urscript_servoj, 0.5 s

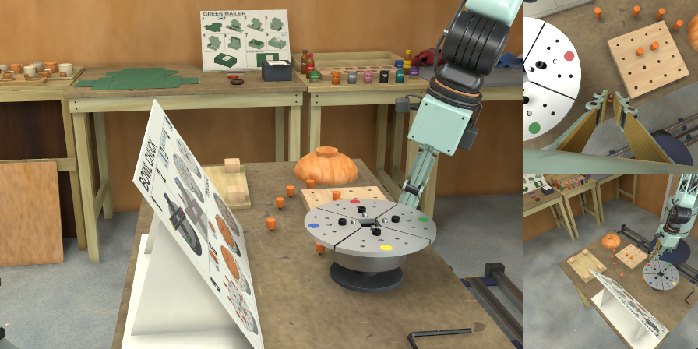R joints -24 36 115 -36 24 87, 741 232 44, 25 -15 -96, -51 -86 1, 15. Torso joints 30. Base. Camera 1117 1251 507, -11 -94 -34, -99 11 -1
servoj([-0.4226, 0.6318, 1.9986, -0.6279, 0.4166, 1.5195])
rq_move(233)
set_torso([0.030])
set_base([0.000, 0.000, 0.0000])

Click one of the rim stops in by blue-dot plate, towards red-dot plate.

servoj([-0.3054, 0.6783, 1.8360, 0.0214, 0.6388, 0.8208])
rq_move(255)
set_base([0.000, 0.000, -0.0003])
